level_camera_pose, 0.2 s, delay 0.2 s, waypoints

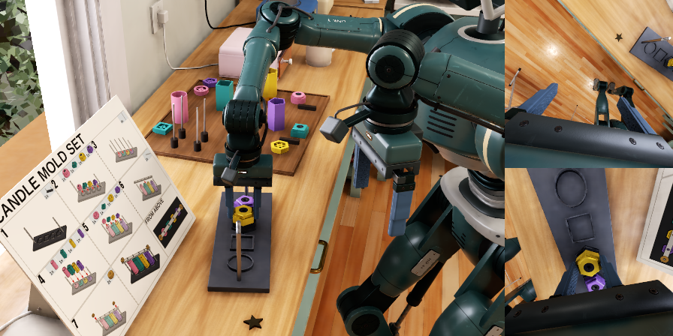R -16 736 1060, 0 100 1, -100 0 4, 40. L 175 502 747, 0 100 0, -25 0 97, 110. Base. Camera 786, 0 51 86, 100 0 0
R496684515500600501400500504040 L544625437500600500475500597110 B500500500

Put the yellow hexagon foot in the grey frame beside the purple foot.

R496684515500600501400500504029
